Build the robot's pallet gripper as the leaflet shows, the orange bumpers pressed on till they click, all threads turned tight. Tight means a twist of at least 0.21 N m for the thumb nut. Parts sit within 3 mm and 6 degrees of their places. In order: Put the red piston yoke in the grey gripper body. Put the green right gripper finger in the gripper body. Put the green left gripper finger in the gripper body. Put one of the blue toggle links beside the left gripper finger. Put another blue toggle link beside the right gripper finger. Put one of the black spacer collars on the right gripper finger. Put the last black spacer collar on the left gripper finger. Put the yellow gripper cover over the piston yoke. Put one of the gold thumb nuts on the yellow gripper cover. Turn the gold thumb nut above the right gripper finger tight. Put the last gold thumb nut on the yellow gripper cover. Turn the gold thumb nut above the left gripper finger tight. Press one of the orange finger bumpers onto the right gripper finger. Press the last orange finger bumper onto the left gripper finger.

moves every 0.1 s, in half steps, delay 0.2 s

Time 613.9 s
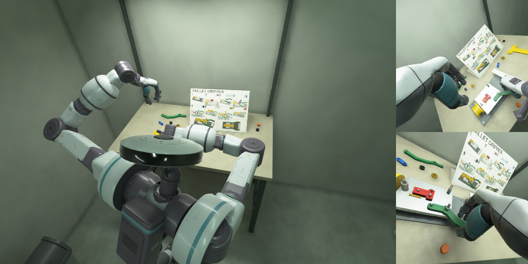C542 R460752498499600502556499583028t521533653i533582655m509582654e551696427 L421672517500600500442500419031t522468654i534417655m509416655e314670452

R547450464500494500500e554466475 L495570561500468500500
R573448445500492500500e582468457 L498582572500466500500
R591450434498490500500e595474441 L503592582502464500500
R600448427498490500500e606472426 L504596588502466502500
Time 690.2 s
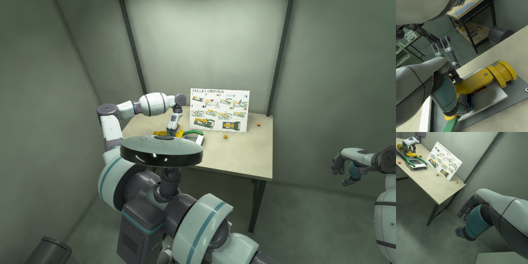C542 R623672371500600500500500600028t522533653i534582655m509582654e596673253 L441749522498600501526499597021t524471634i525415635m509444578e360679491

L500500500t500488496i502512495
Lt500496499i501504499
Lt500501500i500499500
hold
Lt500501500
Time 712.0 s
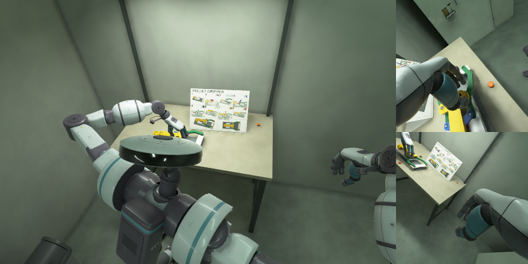C542 R623671371500600500500500600028t522533653i534582655m509582654e596673252 L451741506500600500403500525037t521473654i533415654m509415655e327677468

L529502530e529486530
L515500531t499485497
L485500533t503489498
L458498530t504501501
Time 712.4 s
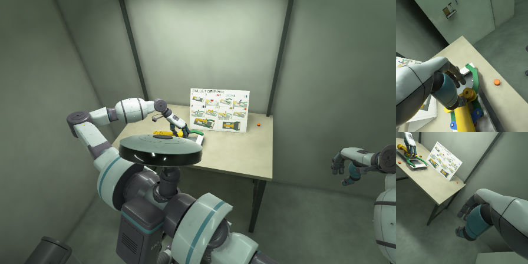C542 R623672371500600500500500600028t522533653i534582655m509582654e596672252 L454742512500600500403500526028t514464652i533415654m509415655e331675471

L447500519t505509502
L464500499t504510502
L488500481t502508501
L499502464t501504501
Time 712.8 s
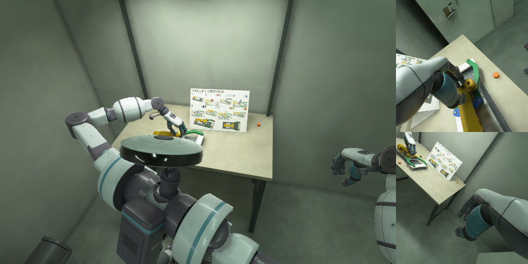C542 R623672371500600500500500600028t522533653i534582655m509582654e596673252 L447741517501600500403501525030t520464652i533411655m509415655e329676470

L492502455i501508499
L484502453i501509499
L484502457i500510499
L480502460i500508499
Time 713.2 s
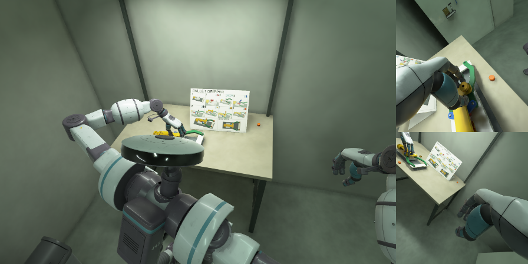C542 R624672371499600500500500600028t522533653i534582655m509582654e596673252 L446742511500600500403500525037t521469653i534410655m509414655e326677466

L475502464i500501500m501508498
L490500473i500497501m500510498
L518500478m500511497
L546502494i500497500
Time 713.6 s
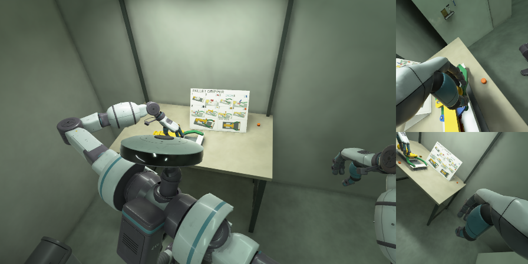C542 R623672371499600500500500600028t522533653i534582655m509582654e596673252 L442742503500600500403500526035t521469653i534418654m510409656e321678461

L557502511m500501500
L542500524m500497501
L517500529
L501500530
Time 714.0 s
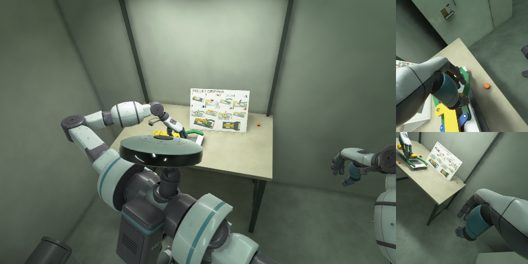C542 R623672371500600500500500600028t522533653i534582655m509582654e596673252 L451742503500600500403500526033t521470653i534415655m509418654e325677465

L501500534t494497499m500499500
L513500535t493496499
L525500532t492494498e524488526
L513500533t493491498
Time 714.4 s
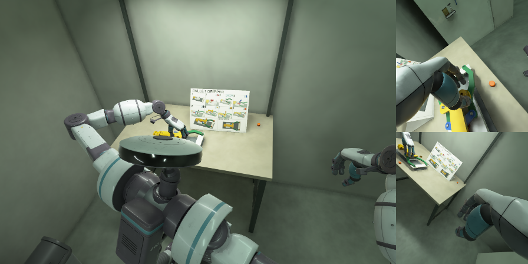C542 R623671370500600500500500600028t522533653i534582655m509582654e596673252 L451742509500600500403500525039t526474654i534415655m509415654e328677469

L485498535t497489498
L458500530t500494499
L449498519t503501501
L464500499t503503501
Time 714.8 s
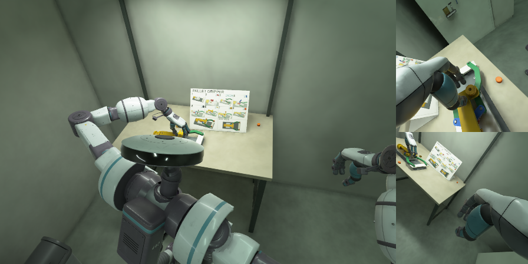C542 R624672371499600500500500600028t522533653i534582655m509582654e596673252 L452742516500600500403500526031t518466652i534415655m509415654e331675472

L486500483
L497502466i500507499
L492502457i500508499
L486500453i500510499
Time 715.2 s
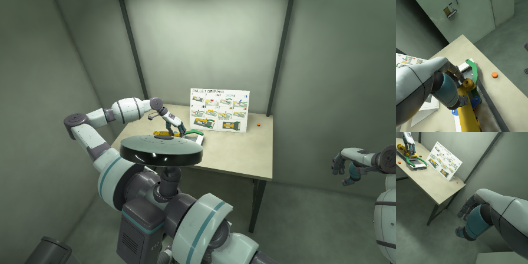C542 R623672371500600500500500600028t522533653i534582655m509582654e596673252 L447742515501600500403500525036t521468653i533409655m509415654e327676468

L484500455i500510498
L480502460i499509498
L475502464i500501499m500507498
L490502473i500497501m500510498
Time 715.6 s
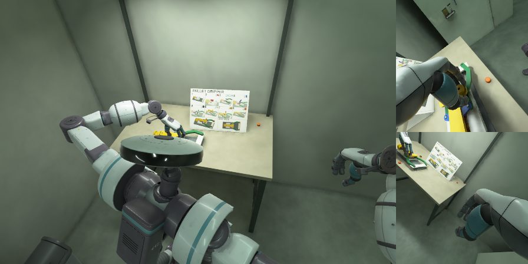C542 R623672371499600500500500600028t522533653i534582655m509582654e596673252 L445742507500600501403500525035t521469653i534418654m509408656e324677464

L518500478i500496501m499510497
L546500494m499508498
L557500511m500501500
L542500524m500497501
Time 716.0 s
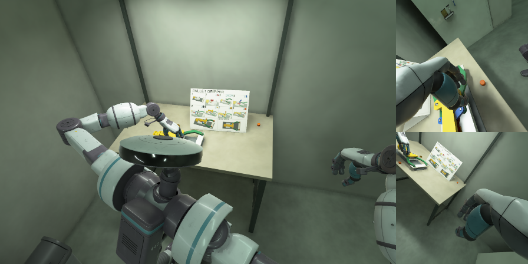C542 R623671370500600500500500600028t522533653i534582655m509582654e596673252 L445742501500600500403500526032t521469653i534416654m509417653e321678461

L517500529
L501500530
L501502534
L513502535t492496499e520490520
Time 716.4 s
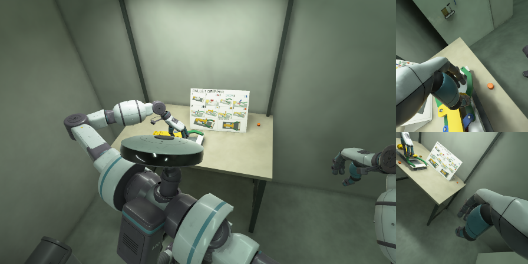C542 R623672371500600500500500600028t522533653i534582655m509582654e596673253 L451742506499600500403500525036t527472654i533415654m509415654e327677468

L527502532t492494499e524486526
L526500522t493491498
Lt497490498
Lt500492499
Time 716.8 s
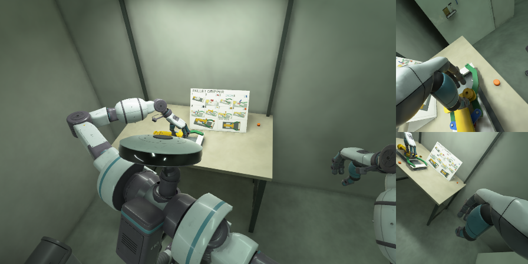C542 R623672371500600500500500600028t522533653i534582655m509582654e596672252 L454742512500600500403500525039t519474654i533415654m509415654e330675471

Lt502495500
Lt503497500
L494500505t505498500
L479500518t505500500
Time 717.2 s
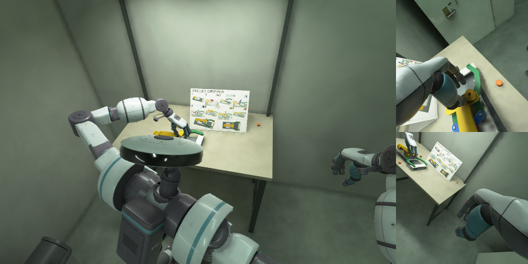C542 R623672371500600500500500600028t522533653i534582655m509582654e596673252 L455742512500600500403500526030t516466652i533415654m509415654e332675472

L462500529t505501500
L452500526t503503501
L457500512t501503501
L477500490
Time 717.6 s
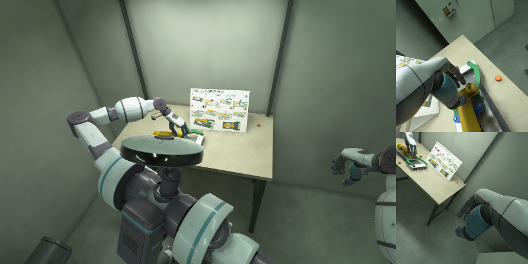C542 R623672371499600500500500600028t522533653i534582655m509582654e596673252 L450742516500600500403500526030t522466652i533415654m509415654e331675471

L494500472t499502500
L496502458i501506499
L488502453i501508499
L484500455i501509499
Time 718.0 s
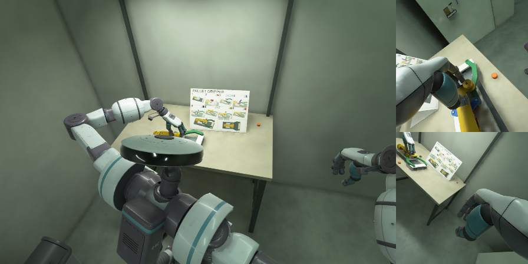C542 R624672371499600500500500600028t522533653i534582655m509582654e596673252 L447742514500600500403500525036t522469653i533409655m509415654e327676468

L484500459i500510499
L477502462m501506499
L479502468i500499500m501509498
L504500474i500496500m500511497
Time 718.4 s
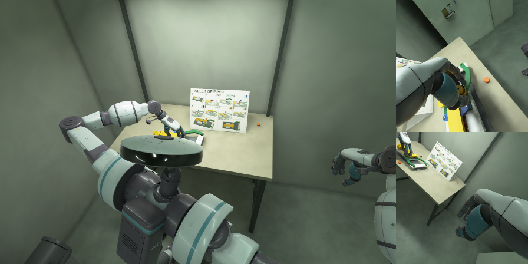C542 R623672371499600500500500600028t522533653i534582655m509582654e596673252 L444742506500600501403500525036t521469653i534418654m509407656e323677463

L533500485m499510497
L554502503m500504499
L554502519m500498501
L531500527m500496501
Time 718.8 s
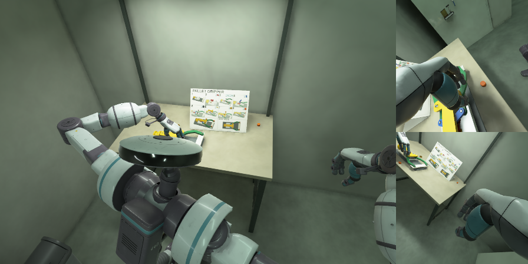C542 R623671370500600500500500600028t522533653i534582655m509582654e596673252 L446742501500600500403500526032t521470653i534415654m509418653e322678462

L507498530m500497501
L499498532t496497499
L507500536t493496499
L519502534t492494499e522488524
